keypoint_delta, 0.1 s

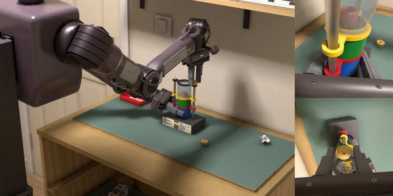R 182 694 1740, -1 100 0, -67 0 -74, 33. L 144 831 1770, 89 31 -34, -36 0 -93, 54. Base. Camera 910, 0 40 92, 100 0 0

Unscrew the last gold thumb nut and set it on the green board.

R500500500495500475504500525 L500500500504500509497500491 B500500500
